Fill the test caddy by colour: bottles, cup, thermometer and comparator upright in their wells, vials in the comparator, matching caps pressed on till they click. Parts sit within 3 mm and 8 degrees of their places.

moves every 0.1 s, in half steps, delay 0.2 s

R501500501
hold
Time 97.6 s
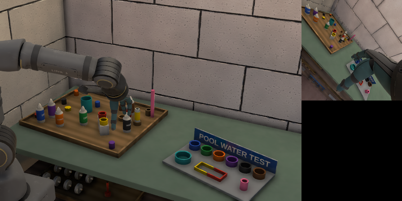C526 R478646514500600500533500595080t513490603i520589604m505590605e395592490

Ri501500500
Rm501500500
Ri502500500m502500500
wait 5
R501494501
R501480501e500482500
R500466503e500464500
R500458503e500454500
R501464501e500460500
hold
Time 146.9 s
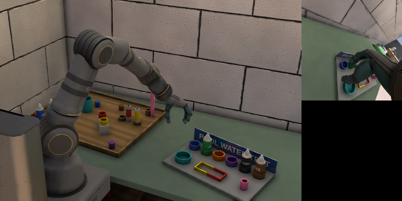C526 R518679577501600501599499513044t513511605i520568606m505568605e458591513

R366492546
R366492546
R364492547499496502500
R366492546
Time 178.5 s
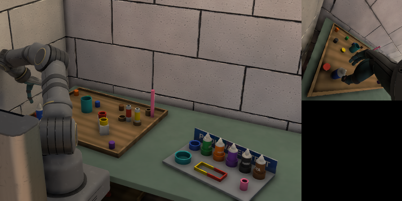C526 R389684621500600500586500551044t512511605i520567605m505568605e423617552

R503554500t500504500i500499500m500499500
R501544498t501508499i500497500m500497500
R501526498t500501500i501500500m500499500
Rt500504500i500497500m500497500
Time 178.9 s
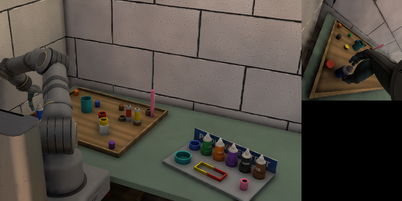C526 R389693621500600500586500551039t513515604i520566605m505566605e423621555

R503502500t500498500i500499500m500499500
Rt500502500i500498500m500498500
Rt500504500i500495500m500495500
Rt500504500
Rt500504500i500495500m500495500
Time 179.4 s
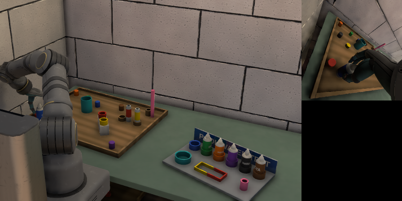C526 R389695621500600500586500551033t513517604i520563605m505563605e422621555

Rt500504500i500495500m500495500
Rt500499500m501500500
Rt500503500i500499500m500499500
Rt500508498i500499499m500498499
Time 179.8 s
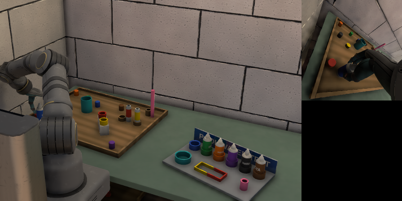C526 R389695621500600500586500551027t513519605i520558605m505558605e422621555

Rt501513497i499497499m500495498
Rt501511497
R501496498t501510498i499494499m500494498
R501484498
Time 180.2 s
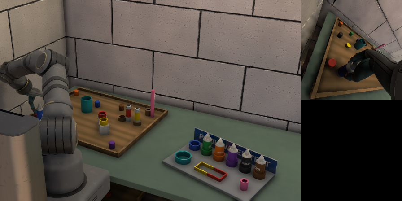C526 R389695621500600500586500551025t513521604i520559605m505559605e422621555

R502470501
R502460501
R503460500
R501472498
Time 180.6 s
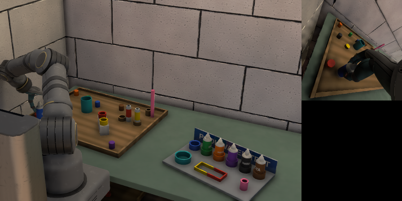C526 R389691621500600500586500551024t513521604i520558605m505558605e423620554

hold
hold
hold
R503498500
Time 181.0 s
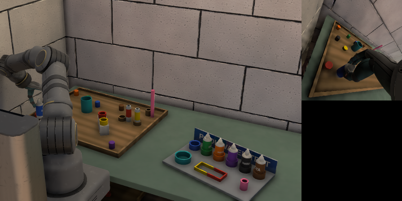C526 R389688621500600500586500551024t513521604i520558605m505558605e423619553

hold
R513494497
R530484491
R558472482500502500500
R588460473502504501500e565440467
R610458465e578432455
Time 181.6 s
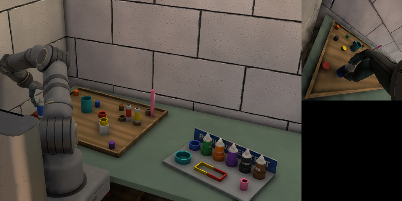C526 R393686620500600500586500551024t513521604i520558605m505558605e426615552

R625462462499506502500
R631468459499506502500
R634472459499506502500
R636476458
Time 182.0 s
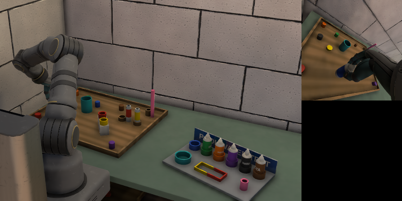C526 R415679613499600501588501548024t513521604i520558605m505558605e439604543

R638476457499506502500
R638478457
R636478458500506500500e518460420
R636482458502506501500e511468426
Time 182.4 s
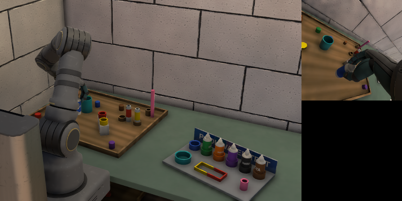C526 R434676607498600501589502546024t513521604i520558605m505558605e445594529

R636488458
R638494457500506500500
R638498457499506502500
R636500458499506502500
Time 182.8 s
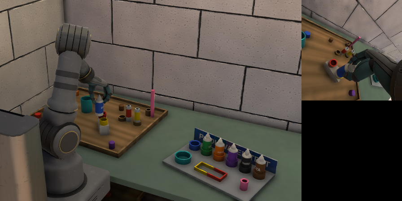C526 R457674600497600501590502543024t513521604i520558605m505558605e446589517

R636500458
R636502458502504501500
R636500458502506501500
R636502458502506501500
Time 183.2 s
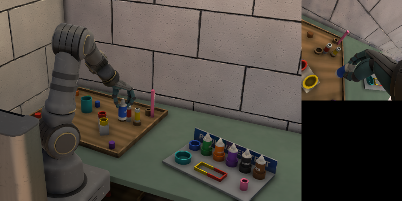C526 R480674593496600501591503541024t513521604i520558605m505558605e447588512

R638500460502506501500
R638500460e550510492
R638500457500506500500e556514491
R638502457500506500500
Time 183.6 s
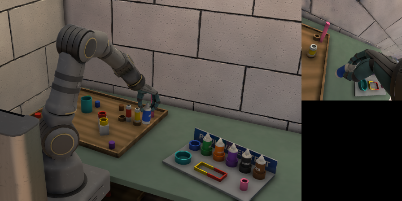C526 R503674586495600502592504538024t513521604i520558605m505558605e453589511

R636506458502506501500
R632518460
R624536461500504500500
R606548467500504500500
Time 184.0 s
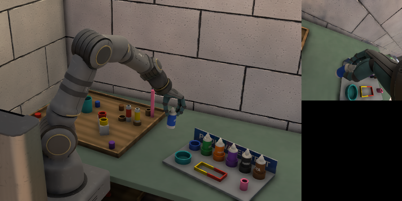C526 R526675579494600503593505535024t513521604i520558605m505558605e464592509

R583546474
R555534483m500496499
hold
R510506498
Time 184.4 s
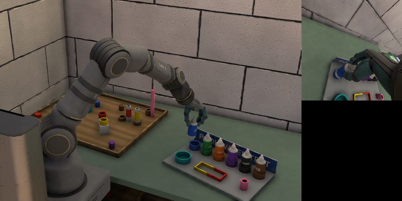C526 R541683574494600503594505534024t513521604i520558605m505558605e474599510

hold
hold
hold
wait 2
R499500502
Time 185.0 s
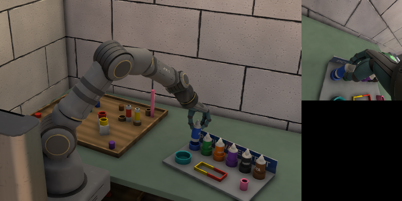C526 R542684574494600503594505533024t513521604i520558605m505558605e474599510

hold
hold
R499498502
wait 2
R500514500498500496500
R503526500496500492500
R503530500496500492500e503506515
R502522501
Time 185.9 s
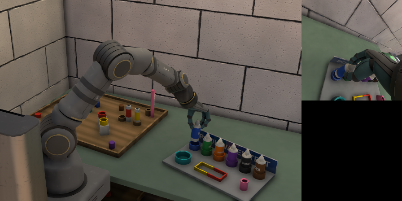C526 R542685574495600502594504534024t513521604i520558605m505558605e474599511

R500516500
R500514500
R500518500
R500522500
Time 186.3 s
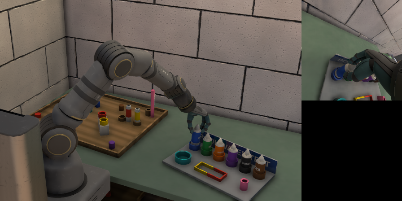C526 R542689574498600501594501533024t513521604i520558605m505558605e475600513

R500524500
R500524500
hold
R500512500
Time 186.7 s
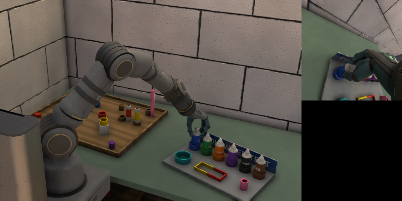C526 R542692574498600501594501534024t513521604i520558605m505558605e476601514

hold
hold
R503504500
hold
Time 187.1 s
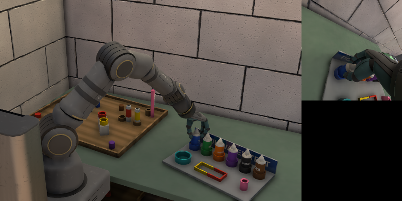C526 R542694574498600501594501534024t513521604i520558605m505557605e476602515

Rt500506499i500497500m500498500
R503504500500496500500t500501500i500501500m500501500
Rt500499500
Rt500499500i500502500m500502500
R500488500t500498500i500502500m500502500
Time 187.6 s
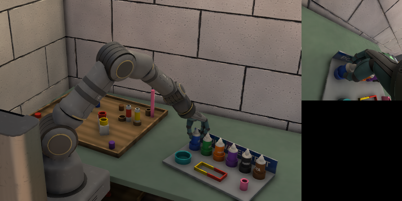C526 R542694574498600501594501534026t513519605i520558605m505558605e476602515

R500466500t500498500i500503500m500503500
R496444502t500494500i500506500m500506500
R489428507500498500500t500495500
R471432520
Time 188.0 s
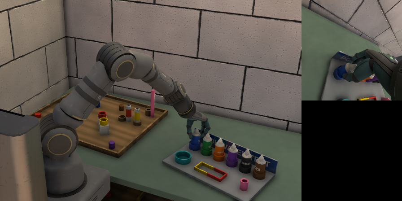C526 R542690574499600501594501535033t513516605i520562605m505562605e475600513

R444448537t500493500i500507500m500507500
R418470554500496500500t500489500i500511500m500511500e463480511
R398484569500494500500e462484518
R389494575498494499500e464488525
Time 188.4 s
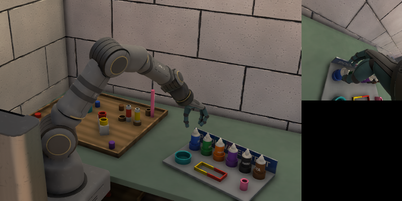C526 R537681578499600501593501536045t512511605i520568605m506568605e469596512

R384496576498494499500
R383496578
R382498577500494500500
R382498577
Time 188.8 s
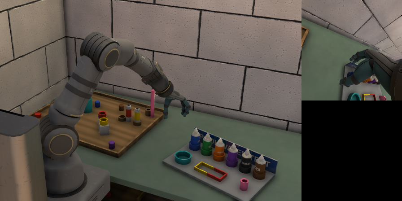C526 R518679590499600501592500539060t512503605i520576605m506576605e463594517

R383498575500494500500
R384498576500494500500
R384498576500494500500e489516542
R383496578500494500500
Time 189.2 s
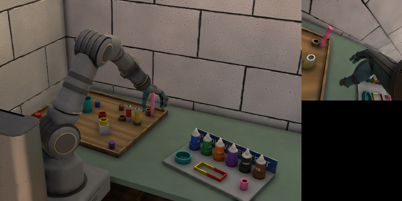C526 R498679603500600501591500542061t512502605i520576605m506576605e459595523

R382496577500494500500
R382496577500494500500
R383498575500494500500
R384498576500494500500
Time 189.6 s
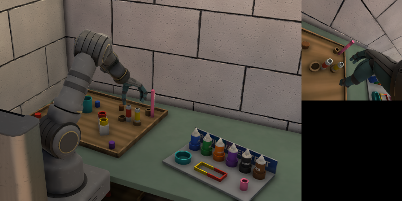C526 R478678616500600500589500545061t512502605i520576605m506576605e456599532

R384498576500494500500
R384500576500494500500e463552568
R383502575e458560569
R388516572500494500500
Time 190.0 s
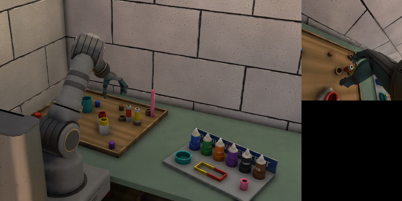C526 R459678629500600500588500548061t512502605i520576605m506576605e451606543

R394534568
R410546558
R431544544502496501500
R456532529
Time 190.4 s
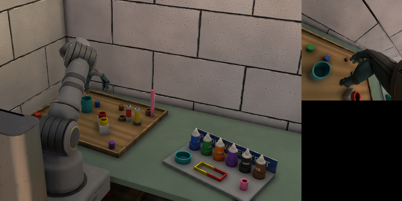C526 R440682641500600499586500550061t512502605i520576605m506576605e441618555

R479518514
hold
hold
hold
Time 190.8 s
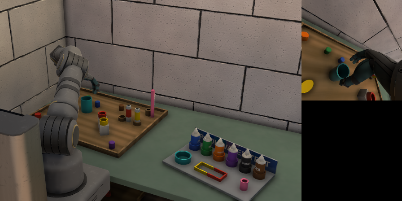C526 R432687646500600500586500552061t512502605i520576605m506576605e437624558

hold
R503498500
hold
R503504500
R501514498
R501526498
R501534498
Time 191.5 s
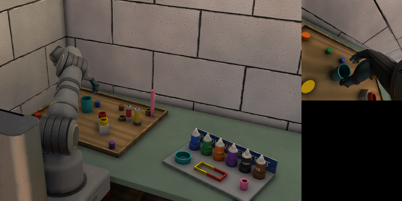C526 R432687646500600500586500552061t512502605i520576605m506576605e437624558

R503536500t500504500i500497500m500497500
R503532500i500498500m500498500
R503522500t500501500m500498500
Rt500501500i500499500m500499500
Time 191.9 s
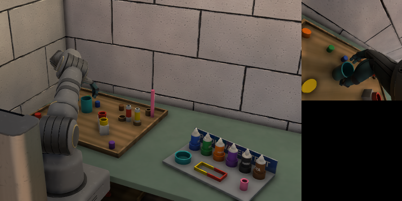C526 R432693646500600500586500552058t513504605i520575605m506574605e437627559

Rt500505500i500497500m500497500
Rt500501500i500499500m500499500
Rt500505500i500497500m500497500
Rt500502500i500496500m500496500
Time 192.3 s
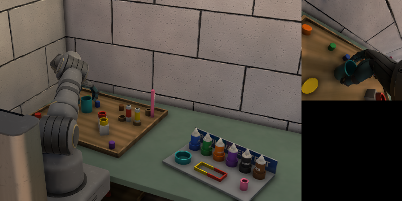C526 R432695646500600500586500552052t513507605i520572605m505572605e437627559

Rt500503500i500495500m500495500
Rt500504500i500495500m500495500
Ri500495500m500495500
Rt500499500i500495500m500499500
Rt500500499i500499500
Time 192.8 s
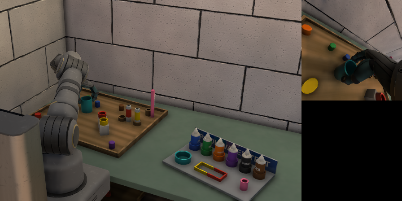C526 R432695646500600500586500552044t513510605i520567605m505567605e437627559

Rt500505500i500499500m500498500
Rt501511499i500498499m500496499
Rt501513499i499496499m500495499
R501492498
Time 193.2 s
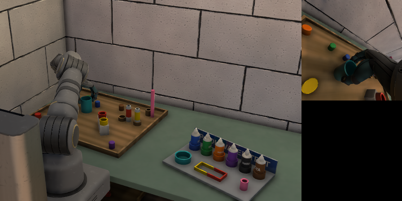C526 R432695646500600500586500552043t513511605i520566605m505566605e437627559

R501478498i499494500m500493499
R501464498
R503458500
R503466500
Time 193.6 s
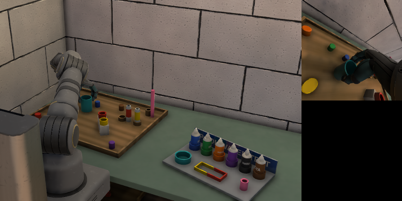C526 R432692646500600500586500552042t513511605i520565605m505566605e437626558

R503478500
hold
hold
hold
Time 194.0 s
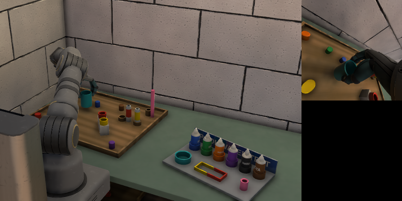C526 R432688646500600500586500552042t513511605i520565606m505566605e437624558

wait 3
R503500497
Rt500512498
hold
hold
R517488485500502500500
R535476469500504500500e533462478
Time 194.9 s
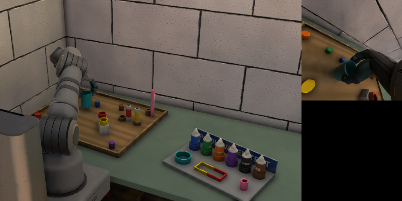C526 R432688646500600500586500552042t513511604i520565606m505566605e437624558

R560462445500506500500
R579452428500508500500
R590450414500510500500
R596456410500510500500
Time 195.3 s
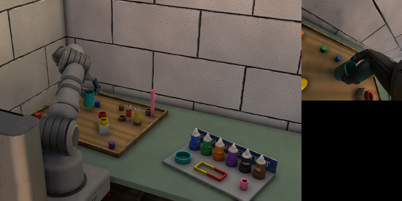C526 R438684641500600500587500550042t513511604i520565606m505566605e444615552

R589468415498510499500
R581478422498510499500
R581486422497510500500e524452435
R589494415499510502500
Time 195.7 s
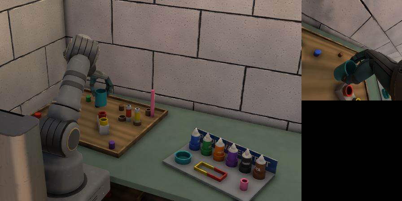C526 R453678626500600501589500545042t513511604i520565606m505566605e450602539

R600498408499510502500
R605500402500512500500
R606500400498512499500
R606500400498512499500
